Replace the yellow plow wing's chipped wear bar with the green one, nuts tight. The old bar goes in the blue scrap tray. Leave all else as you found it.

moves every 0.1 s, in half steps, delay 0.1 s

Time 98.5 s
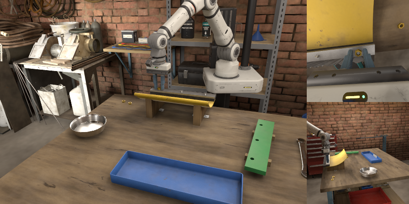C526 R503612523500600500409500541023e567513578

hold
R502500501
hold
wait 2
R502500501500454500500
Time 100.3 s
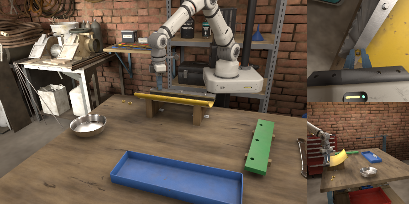C526 R503612523500600500540500408016e567513578

R499500497500382500500
R499500497500382500500
R500500496498382499500
R500500496498382499500
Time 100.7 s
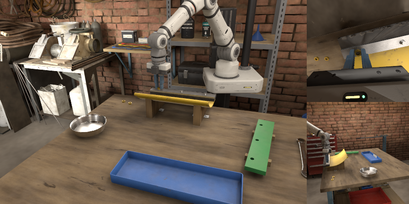C526 R503612524500600500595500468016e567513578

R500500496498382499500
R500500496498382499500
R502500495498384499500
R502500495498384499500
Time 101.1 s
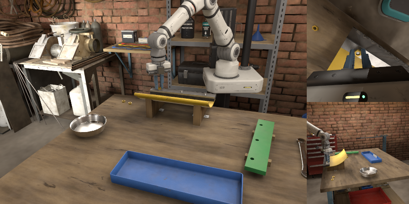C526 R503611524500600500587500549016e567513578

R502500495498382499500
R502500495498382499500
R503500497498382499500
R503500497500382500500
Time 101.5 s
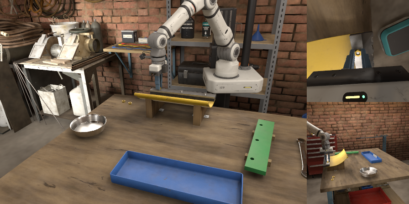C526 R503611523499600500523500597016e567513578

R503500497501390498510
R503500497501428498509
hold
hold
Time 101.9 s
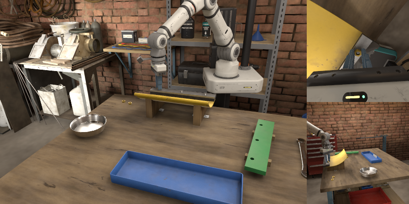C526 R503611523500600500470500596025e567513578

R500500500498508499500
R499500502498544499500
R499500502500586500500
R500500500500608500500
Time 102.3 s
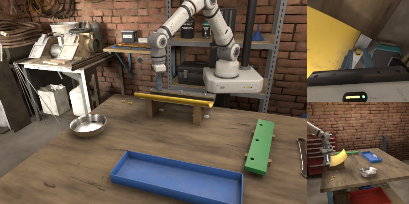C526 R503612523500600500500500600025e567513578

R501500498500614500500
R502498501500614500500
R500498500500614500500
R500500500500612500500
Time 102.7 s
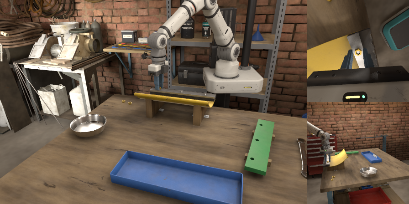C526 R503611523500600499572501569025e567513578

R500500500500612500500
R500500500500614500500
R500498500500614500500
R500500500501614498500
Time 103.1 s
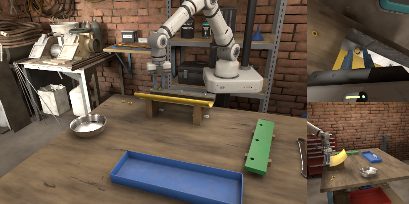C526 R503611523500600499600500496025e567513578

R500500500501614498500
R500500500500614500500
R500500500500612500500
R502500501500612500500
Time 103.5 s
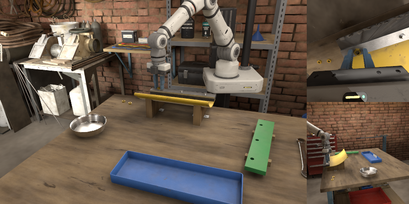C526 R503611523500600500566500425025e567513578

R499500502500614500500
R500498500500614500500
R500498500500614500500
R500500500500612500500
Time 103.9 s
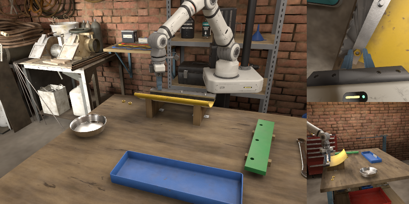C526 R503611523500600500492500400025e567513578

R500500500500612500500
R500500500500614500500
R500500500500614500500
R500500500500614500500
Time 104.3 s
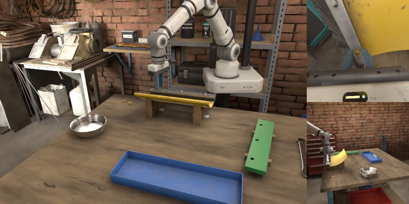C526 R503612523500600500422500437025e567513578

R500500500500612500500
R500500500500612500500
R500500500500606500500
R499498502500570500500
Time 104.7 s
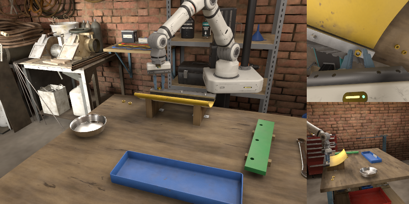C526 R503612523500600500401500510025e567513578

R499498502500528500500
hold
R502500501500500500483
hold
R500500500
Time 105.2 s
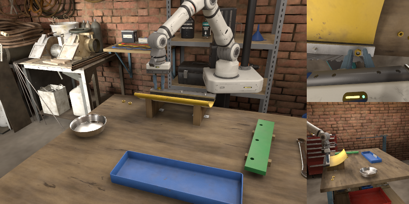C526 R503611523500600500403500523025e567513578

hold
hold
hold
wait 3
R501500498500454500500
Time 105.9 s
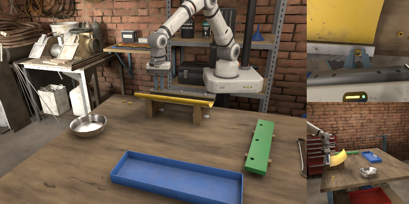C526 R503611523500600500403500523016e567513578

R501500498500406500500
R501500498500384500500
R501500498500382500500
R501500498500382500500
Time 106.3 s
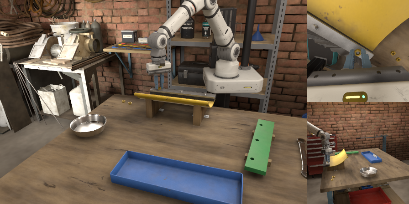C526 R503611523500600500412500452016e567513578

R501500498500382500500
R501500498500382500500
R501500498500382500500
R501500498500382500500
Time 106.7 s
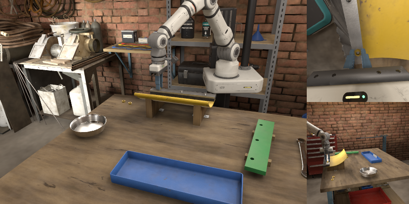C526 R503611523500600500476500403016e567513578

R501500498500382500500
R501500498500382500500
R499500497501382498500
R499500497501382498500
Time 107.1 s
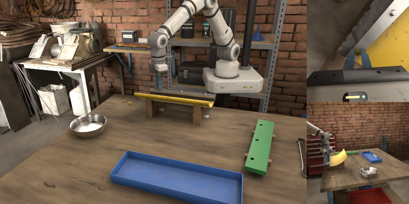C526 R503611523500600500556500417016e567513578

R499500497500382500500
R499500497498380499500
R501500498498380499500
R502500496498382499500
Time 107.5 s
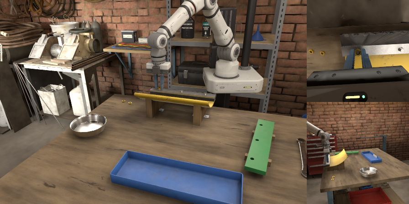C526 R503611523500600500599500487016e567513578

R502500496498382499500
R502500496498382499500
R502500496498382499500
R502500496498382499500
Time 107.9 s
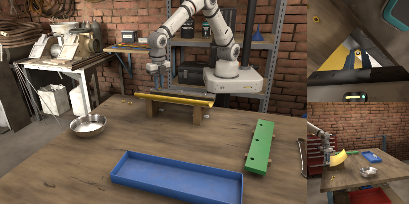C526 R503611523500600500577500564016e567513578

R502500496498382499500
R502500496498382499500
R502500496498382499500
R502500496500382500500
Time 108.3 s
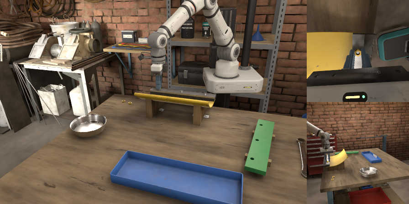C526 R503611523500600500504500600016e567513578

R501500498500390500510
R503500499498428499509
R503500499498470499500
hold
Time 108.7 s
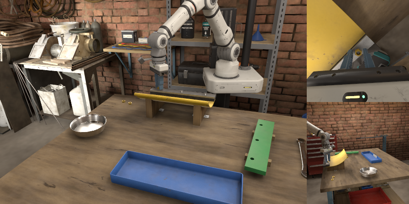C526 R503611523500600499453500588025e567513578

R498500499500506500500
R498500499500542500500
R500500500500582500500
R502498501500604500500
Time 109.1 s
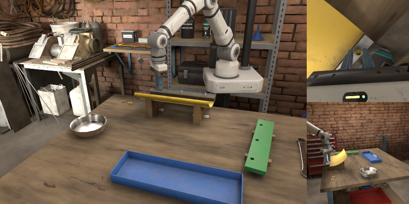C526 R503611523500600499479501598025e567513578

R500498500500606500500
R500500500501606498500
R499500502501608498500
R499500502500608500500
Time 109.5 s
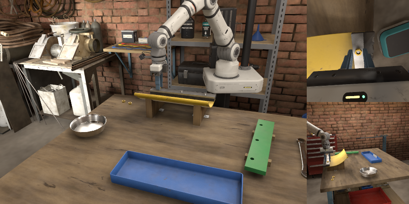C526 R503611523500600500553500585025e567513578

R500500500500606500500
R500500500500606500500
R500500500502608501500
R500498500502608501500
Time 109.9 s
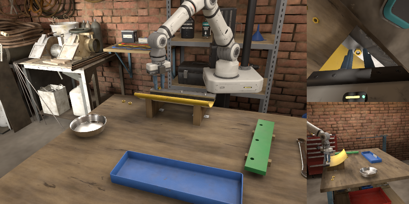C526 R503611523500600500597500525025e567513578

R500500500500606500500
R500500500500606500500
R502500501500608500500
R500498500500608500500
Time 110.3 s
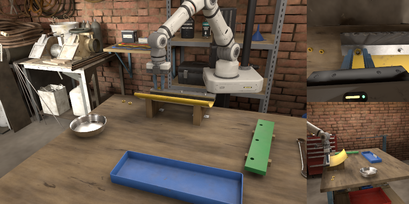C526 R503611523500600500588500452025e567513578

R500500500500608500500
R500500500500606500500
R500500500500606500500
R500500500500608500500
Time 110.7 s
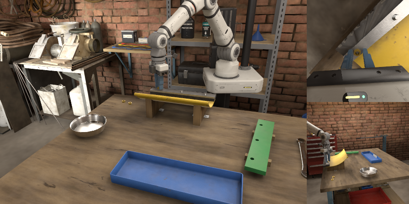C526 R503611523500600500530500405025e567513578

R500500500500608500500
R500500500500606500500
R500498500500600500500
R500500500500566500500
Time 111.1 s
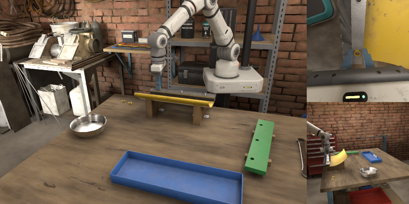C526 R503611523500600500457500410025e567513578

R500500500
hold
R500498500500500500483
hold
